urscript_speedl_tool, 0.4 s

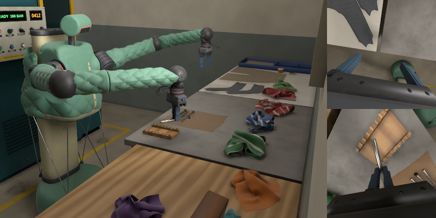R 68 519 1403, 0 100 0, -47 0 88, 11. L 293 397 2137, 0 100 0, -50 0 -86, 110. Base. Camera 1393, 1 32 95, 100 -2 0

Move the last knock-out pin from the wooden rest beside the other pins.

speedl(in_tool([-0.042, 0.031, -0.002, 0.00, 0.01, 0.67]), a=5) # right
rq_move(238) # right
speedl(in_tool([0.000, 0.000, 0.000, 0.00, 0.00, 0.00]), a=5) # left
rq_move(0) # left
set_base([0.000, 0.000, 0.000])
